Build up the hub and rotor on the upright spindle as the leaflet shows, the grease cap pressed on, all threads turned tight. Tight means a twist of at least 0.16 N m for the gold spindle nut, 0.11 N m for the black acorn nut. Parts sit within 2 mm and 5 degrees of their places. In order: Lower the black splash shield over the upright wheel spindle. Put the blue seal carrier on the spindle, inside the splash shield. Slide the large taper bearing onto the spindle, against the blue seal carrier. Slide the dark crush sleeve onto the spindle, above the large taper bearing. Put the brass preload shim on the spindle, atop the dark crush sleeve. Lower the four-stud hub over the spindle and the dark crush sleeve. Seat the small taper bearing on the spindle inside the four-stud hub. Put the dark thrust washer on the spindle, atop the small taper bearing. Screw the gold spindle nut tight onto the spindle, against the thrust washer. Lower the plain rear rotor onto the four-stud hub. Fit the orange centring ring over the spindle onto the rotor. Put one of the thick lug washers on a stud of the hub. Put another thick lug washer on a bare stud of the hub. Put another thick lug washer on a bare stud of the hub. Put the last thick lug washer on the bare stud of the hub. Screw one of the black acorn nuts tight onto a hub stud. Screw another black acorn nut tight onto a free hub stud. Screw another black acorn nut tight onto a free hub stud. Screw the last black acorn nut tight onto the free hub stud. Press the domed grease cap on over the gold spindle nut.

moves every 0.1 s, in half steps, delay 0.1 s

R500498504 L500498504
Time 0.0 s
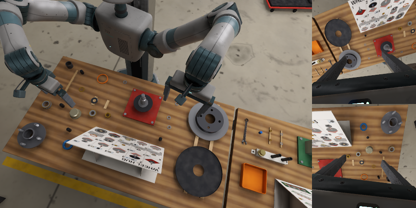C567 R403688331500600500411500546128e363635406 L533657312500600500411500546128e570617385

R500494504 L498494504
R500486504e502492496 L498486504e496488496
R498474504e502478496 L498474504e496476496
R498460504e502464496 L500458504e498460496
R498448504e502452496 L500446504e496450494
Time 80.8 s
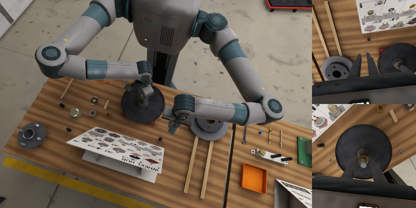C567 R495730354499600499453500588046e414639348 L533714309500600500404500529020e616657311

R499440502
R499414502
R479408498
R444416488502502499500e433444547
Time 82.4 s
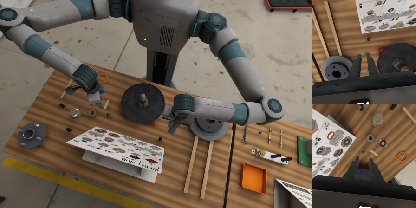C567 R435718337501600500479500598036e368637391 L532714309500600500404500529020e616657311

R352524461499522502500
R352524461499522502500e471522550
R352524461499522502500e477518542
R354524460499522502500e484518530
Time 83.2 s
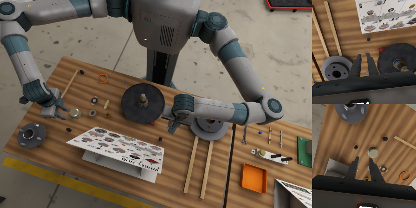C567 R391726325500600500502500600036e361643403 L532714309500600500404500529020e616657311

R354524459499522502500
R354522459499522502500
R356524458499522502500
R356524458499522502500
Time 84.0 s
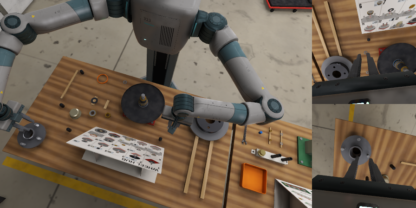C567 R343735312501600500528499596036e366652391 L532714309500600500404500529020e616657311

R436508482499518502500
R465504490499512502500
hold
hold
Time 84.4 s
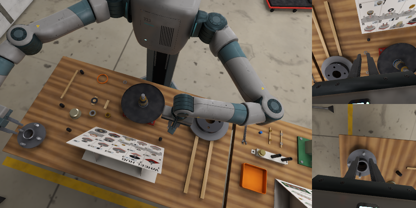C567 R333737309501600500536500593036e371655385 L532714309500600500404500529020e616657311

hold
hold
hold
hold
hold
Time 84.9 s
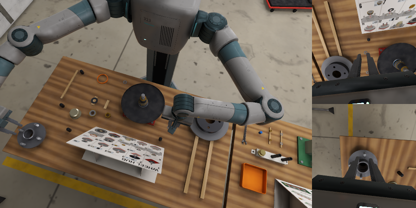C567 R332737308500600500537500593036e371655384 L532714309500600500404500529020e616657311

R507496502
R507494502
R507494502
hold
hold
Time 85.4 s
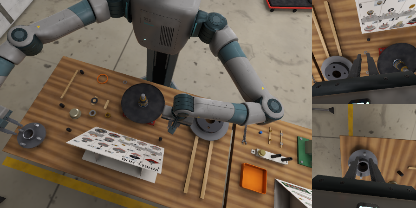C567 R333737308500600500537500593036e371655384 L532714309500600500404500529020e616657311

hold
R505518503
R507540504
R507554504
R506554505
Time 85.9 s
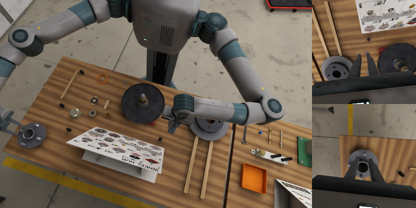C567 R333740308500600500537500593036e371656384 L532714309500600500404500529020e616657311

R505546503
R503538503
R503528503
R503522503
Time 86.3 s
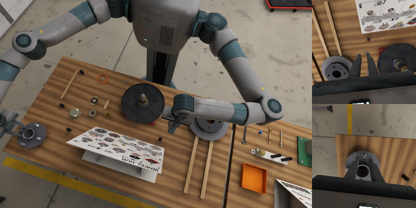C567 R334749308500600500537500593036e373662383 L532714309500600500404500529020e616657311

R503514503
hold
hold
hold
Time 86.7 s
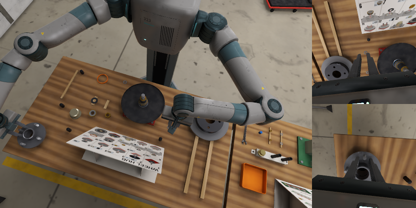C567 R334751308500600500537500593036e373663382 L532714309500600500404500529020e616657311

hold
R503496503500500500465
hold
hold
R505498503
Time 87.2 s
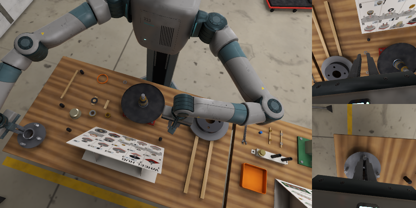C567 R333751308500600500537500593007e373663382 L532714309500600500404500529020e616657311

hold
hold
R512486505
R528464510
R554444519e465446542
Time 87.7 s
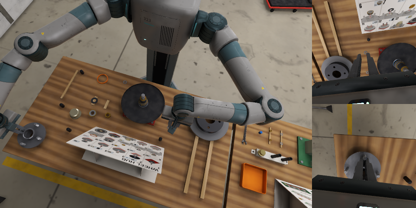C567 R334751308500600500538500593007e372662384 L532714309500600500404500529020e616657311

R586424528e455434559
R611410535
R630398542496498493500
R635408545
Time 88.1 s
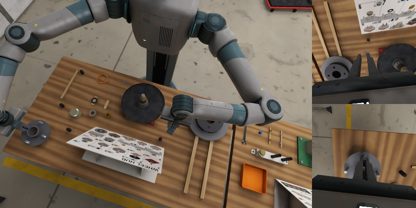C567 R345743312497600501537500593007e364652395 L532714308500600500404500529020e617657311

R639418544
R638428542498498494500
R640434543
R642434543498498494500
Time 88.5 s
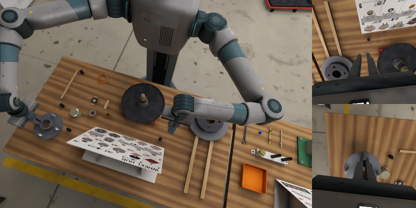C567 R363735318497600501536500593007e361647401 L532714309500600500404500529020e617657311

R643434545e497472511
R645434544e501476502
R642436543496498495500e503476497
R642436543e507474489
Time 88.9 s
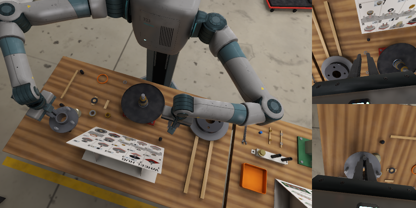C567 R387727326497600501535500594007e361642404 L532714309500600500404500529020e617657311

R640438543498496492500e511474482
R642436543e515470474
R642438543e518468470
R642436543496498495500e525466459
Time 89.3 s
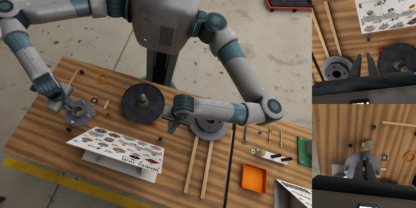C567 R405721332497600501534499594007e362639402 L532714309500600500404500529020e616657311

R643438545e530464453
R643438545e536466445
R641440545498498494500e544462439
R641440545498496494500e549458435
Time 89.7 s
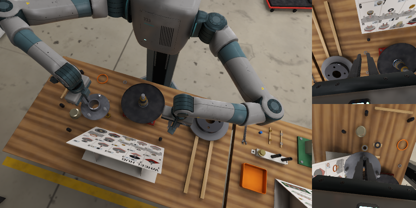C567 R429713339497600501533500594007e368632392 L532714309500600500404500529020e616657311

R641440545e558456430
R641440545e564454428
R643442545e574452426
R641446545498498494500e582452425
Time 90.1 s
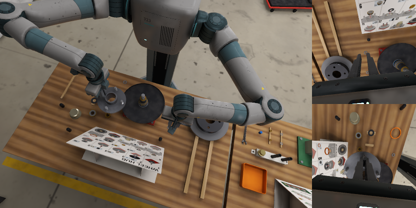C567 R451706346497600501532500595007e379625379 L532714308500600500404500529020e616657311

R644452546e591454422
R639462546498496492500e597458427
R630476542e596470431
R609494536e585486441
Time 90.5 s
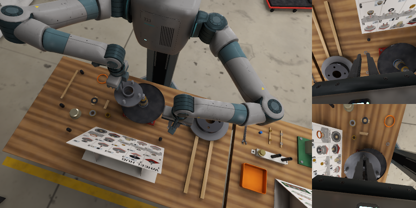C567 R472701353497600501531500595007e395617366 L532714308500600500404500529020e616657311

R581512528e563504454
R551520518498498494500e538516468
Re514516485
Re495516497
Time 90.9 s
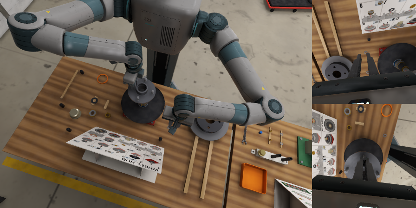C567 R484704356497600500530501595007e404617360 L533714308500600500404500529020e616657311

Re489508505
R503488503e486504508
R503486503498500492500e486504510
Re485500511
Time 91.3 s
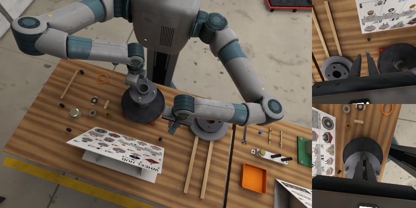C567 R485706357497600501529500596007e405619358 L532714308500600500404500529020e616657311

R501486502497500490500
hold
hold
R501486504
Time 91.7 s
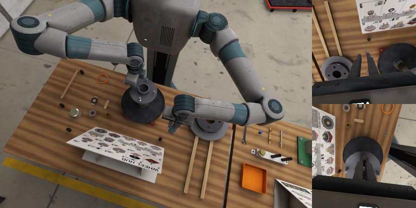C567 R485706357499600500529500596007e404619359 L533714308500600500404500529020e616657311

R501492504498500492500e495506504
R501504504498498492500e490516503
R499522502e490530501
R497540505500498492500e491544498
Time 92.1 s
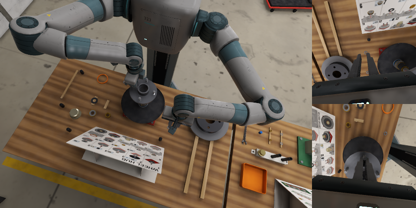C567 R485707356499600500529501596007e403620358 L533714308500600500404500529020e616656311

R497546503e491546497
R499544504e493542496
R499536504498500492500e495538497
R502526506e494532502 Le499506496
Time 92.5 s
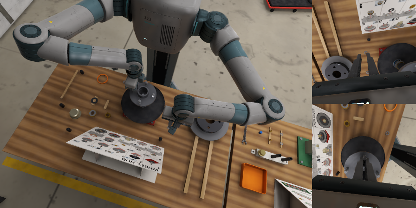C567 R485715356500600500529500596007e403625356 L532714308500600500404500529020e617656311

R501520504e495528504
R501524504e495532504
R501526502e494532502
R501526502e494532502
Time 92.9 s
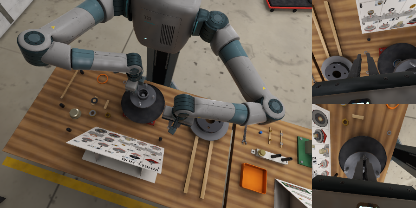C567 R485721357500600500529500596007e404630355 L533714308500600500404500529020e617656311

R501522504e495528504 Le499506496
R499516504e495524506
R501512504e493522506 Le499510496
R501508504e493518506
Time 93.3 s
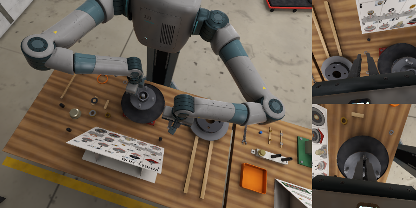C567 R485727356500600500529500596007e404635354 L532714308500600500404500529020e617656311

R501504504e494516508
R501498504e494510508
Re494506508
hold
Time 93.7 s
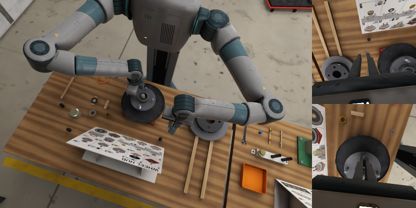C567 R485731357500600500529500596007e404638353 L532714308500600500404500529020e617656311

hold
hold
hold
hold
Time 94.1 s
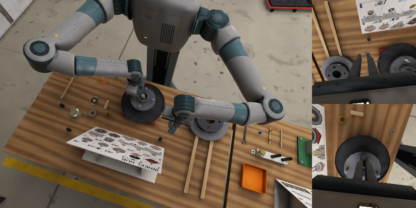C567 R485731357501600500529500596007e404638353 L532714308500600500404500529020e617656311

hold
R499486502
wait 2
R499486504
hold
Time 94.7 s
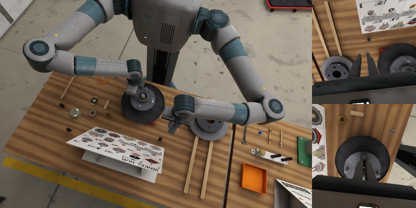C567 R484731357501600500529500596007e403638354 L532714308500600500404500529020e617656311

R501486504
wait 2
R503486503
R504488501
R504490501
R502504501500500500528
hold
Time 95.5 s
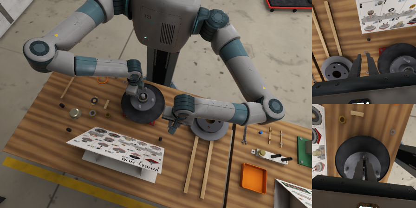C567 R485731356501600500529500596007e404638353 L532714308500600500404500529020e617656311

hold
hold
R499504502499500498500
hold
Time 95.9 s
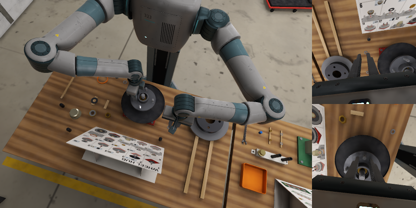C567 R485731356500600500529500596035e404638353 L533714309500600500404500529020e617656311

hold
R499498504
hold
hold
hold
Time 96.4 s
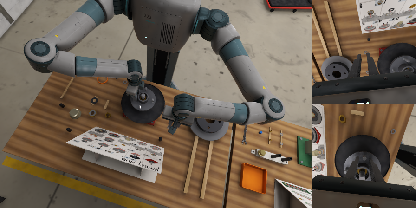C567 R485732357501600500529500596035e404639353 L533714309500600500404500529020e616656311

hold
hold
R499498502
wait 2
R499486502
R499472502
R499454502
R499440502
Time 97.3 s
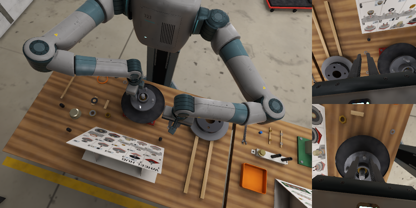C567 R485729356501600500529500596035e404638354 L533714308500600500404500529020e616656311

R499426502
R499416502e493434517
R499414502
R499416504
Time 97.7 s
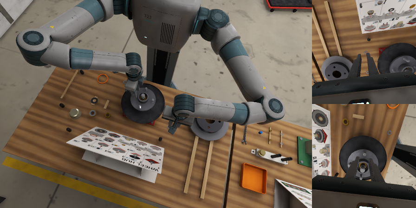C567 R485716356501600500529500596035e402627356 L533714309500600500404500529020e616656311

R499426504
R499440504
R499460502
R499478502
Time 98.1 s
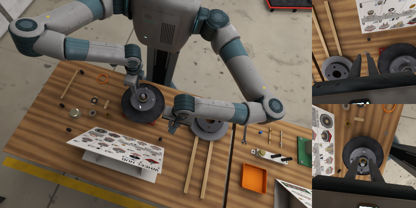C567 R485707357501600500528500596035e402620358 L533714309500600500404500529020e616656311

hold
hold
hold
hold
B496505500
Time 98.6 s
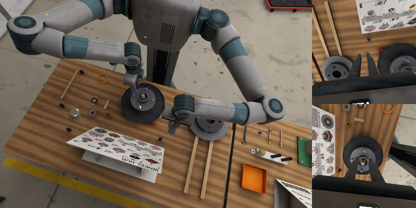C567 R485705357501600500529500596035e402619359 L533714309500600500404500529020e616656311

B489515500
B481526500
B474535500
B468543500
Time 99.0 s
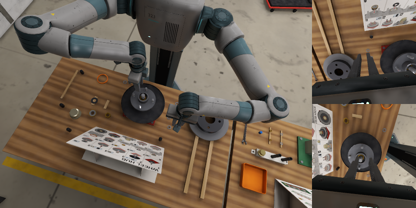C567 R492706359502600500529500596035e408619361 L540714311501600500404501529020e623656313

B464548500
B462551499
B462551499
B463549500
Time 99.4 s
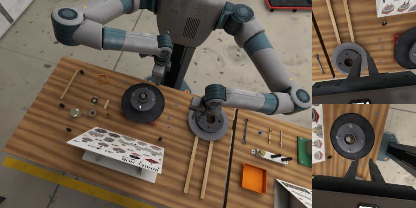C567 R518705369501600500529500596035e432619369 L566714321500600500404500529020e646656322

B466544500
B471538500
B478530500
B485521500
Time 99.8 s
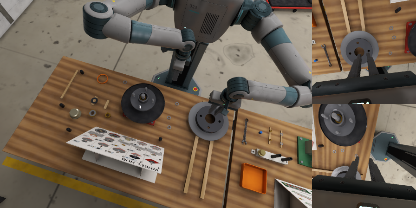C567 R540705377501600500529500596035e454619378 L588714328500600500404500529020e669656330

B492510500
hold
hold
hold
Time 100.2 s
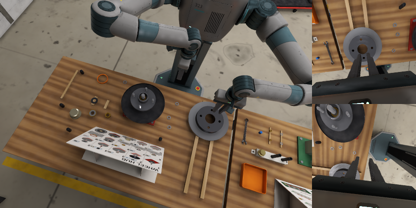C567 R543706378501600500529500596035e460619380 L591714330500600500404500529020e675656332

hold
hold
hold
hold
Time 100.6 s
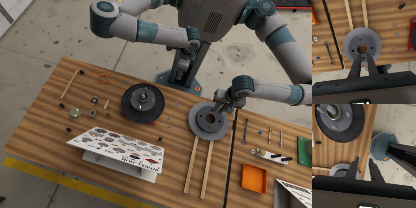C567 R544705378501600500529500596035e461619380 L592714330500600500404500529020e675656332

hold
R469484495500500500525
R441472484
R405474475
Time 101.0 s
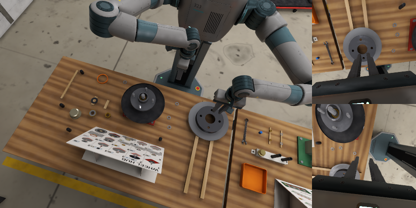C567 R542705377501600500529500596053e460619381 L592714330500600500404500529020e675656332

R379488468
R364504464e391528594
R358516460e397534596
R358522460e408536595
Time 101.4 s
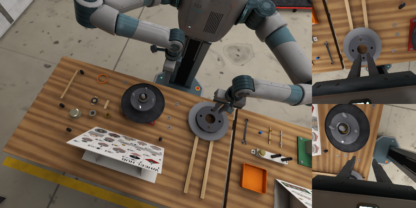C567 R521703371501600500529500596060e441622397 L591714330500600500404500529020e675656332

R360526459e417540592
R361528461e427538589
R361528461
R359528461
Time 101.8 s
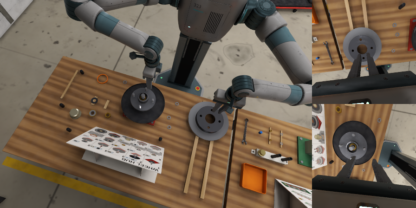C567 R500708364502600500528499596060e429628411 L591714330500600500404500529020e675656332

R359528461
R358530460
R360530459
R361528461e479520542
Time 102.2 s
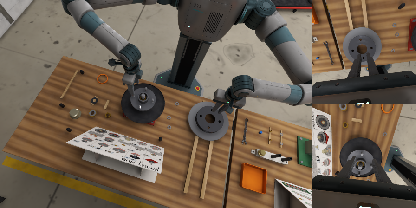C567 R477712358502600500529499596060e422633422 L591714330500600500404500529020e675656332

R361528461
R360528459499500502500
R362528458
R363534460
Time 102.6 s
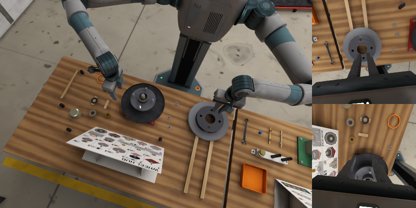C567 R458717352502600500528499596060e419636427 L591714330500600500404500529020e675656332

R364538460
R367550463
R374560463
R385578466e510538470
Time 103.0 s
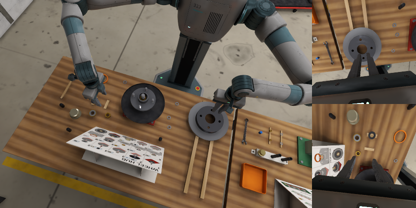C567 R437723346502600501529499596060e419640428 L591714330500600500404500529020e675656332

R399594470e514544462
R422602476e516550457
R445604483e516554464
R469592488e515548468
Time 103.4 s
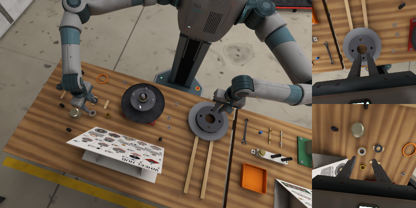C567 R420740341501600501529499596060e420648423 L591714330500600500404500529020e675656332

R486578494
R495550497499500502500
R500526500
hold
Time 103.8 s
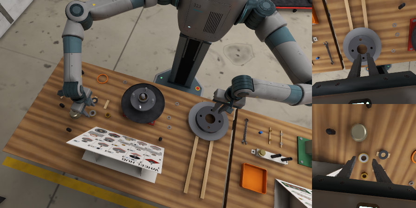C567 R418750340501600500528499596060e422653421 L591714330500600500404500529020e675656332

hold
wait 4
R504498501
R506496500
hold
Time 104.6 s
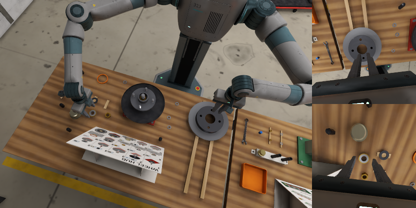C567 R418750340500600500529500596060e422653421 L591714330500600500404500529020e675656332

hold
hold
hold
R503512503
R505526503
